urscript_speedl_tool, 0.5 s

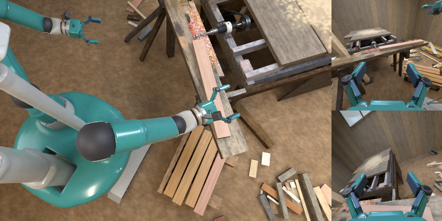R 239 709 264, 90 7 43, 37 40 -84, 96. L -312 832 653, 99 15 -2, -4 13 -99, 96. Camera 1765, 0 95 30, 100 0 0

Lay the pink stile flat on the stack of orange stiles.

speedl(in_tool([-0.083, 0.036, 0.005, 0.00, 0.00, 0.00]), a=5) # right
rq_move(0) # right
speedl(in_tool([-0.087, 0.012, 0.012, 0.00, 0.00, 0.00]), a=5) # left
rq_move(0) # left
